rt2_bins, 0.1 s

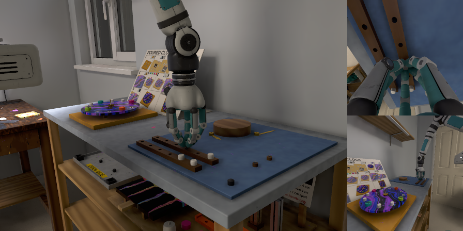R 486 -146 43, 0 -1 -100, 41 -91 1, 10, tips 0 -11 147, 12 -4 146, 8 11 146, -8 11 147, -11 -4 147. Base. Camera 19 -708 295, 59 77 -24, 79 -61 -4

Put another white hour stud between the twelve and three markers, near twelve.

0 131 139 133 128 128 128 255 128 128 128 128 128 128 128 128 128 128 128 128 128 128 128 128 128 128
